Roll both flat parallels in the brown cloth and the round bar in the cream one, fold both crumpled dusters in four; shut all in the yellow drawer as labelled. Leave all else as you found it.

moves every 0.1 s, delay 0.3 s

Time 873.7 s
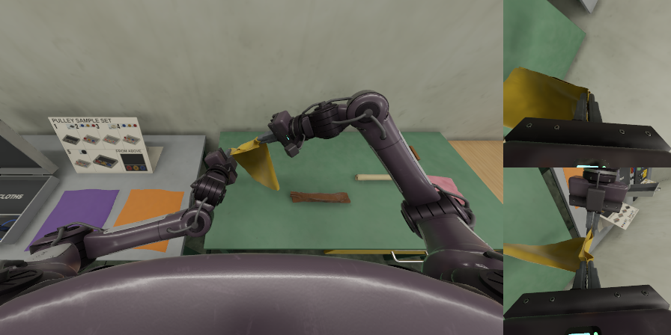C556 R509601349431564532438424520002e605589282 L482616351513539591462417541003e398600265 E500556

R508496496500497500500e504495499 L504481498500508511500
R507497497500498500500e505494499 L503482497500508511500
R507498497500498500500e507492499 L503482496500508511500
R507498497e506492499 L504482496499508511500
R506498497500499500500e506493498 L503483497499508510500
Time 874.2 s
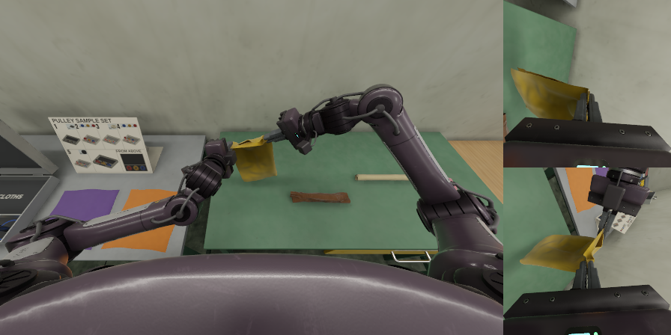C556 R514598348428564527438423517002e609585281 L483605350518543588490411545003e393594266 E500556

R504498497500499500500e503495500 L500491497500505506500
Re501498501
L499499499501500501500
hold
hold
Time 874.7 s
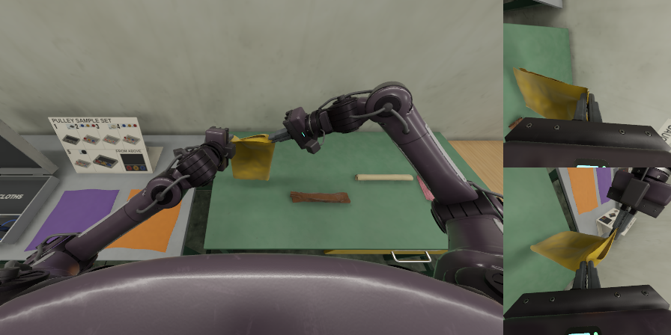C556 R517598347427564526438423516002e612582280 L484598349521547586507412546003e398603259 E500556

hold
L501499498
hold
hold
hold
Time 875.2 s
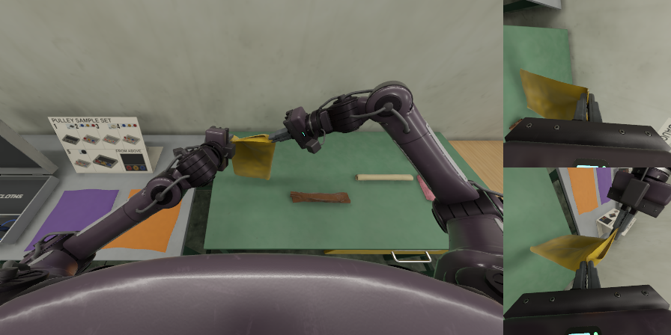C556 R517598347428564525438423516002e612582279 L484598349520547586507412546003e398602260 E500556

hold
hold
hold
hold
hold
